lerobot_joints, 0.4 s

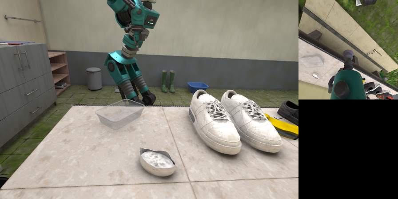R joints 38 122 -35 144 -86 53 -141, 208 -291 887, 0 0 -100, 0 100 0, 40. Torso joints 389. Camera 721 -1020 968, -45 80 -39, 86 51 6
{"j1.pos": 38.0, "j2.pos": 121.7, "j3.pos": -34.8, "j4.pos": 143.6, "j5.pos": -86.3, "j6.pos": 52.9, "j7.pos": -140.6, "grip.pos": 100, "t1.pos": 389.1}

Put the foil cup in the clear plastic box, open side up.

{"j1.pos": 41.7, "j2.pos": 121.2, "j3.pos": -36.7, "j4.pos": 144.1, "j5.pos": -86.5, "j6.pos": 54.1, "j7.pos": -141.0, "grip.pos": 100, "t1.pos": 378.4}
